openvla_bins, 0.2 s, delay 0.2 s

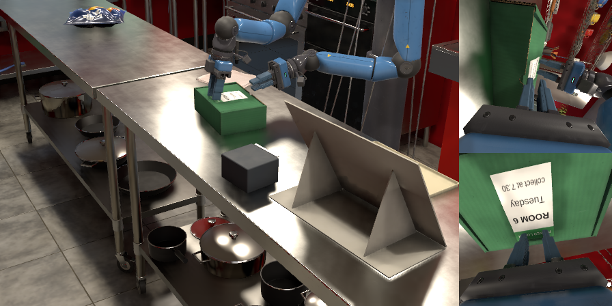R -50 -195 2046, -19 91 36, 40 41 -82, 30. L 86 -233 2092, -89 40 -23, -24 -82 -52, 12. Base. Camera 1801, 0 -90 -44

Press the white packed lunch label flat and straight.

143 125 134 128 128 128 82 138 118 128 128 128 128 33 128 128 128
